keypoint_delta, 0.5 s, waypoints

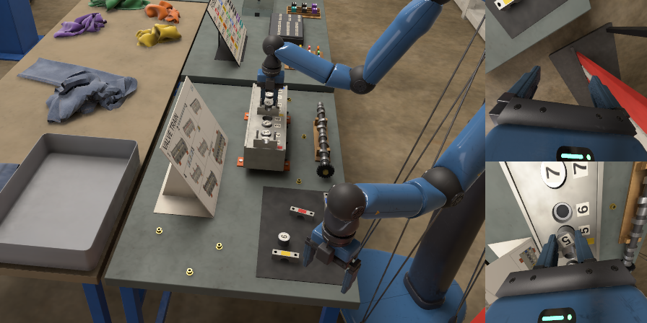R 129 906 1475, 0 100 0, 100 0 -9, 34. L 222 849 656, -2 100 -1, 74 1 -68, 94. Base. Camera 1057, 2 63 78, 100 -4 0

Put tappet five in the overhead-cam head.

R500520499510500498491501500 L500500500
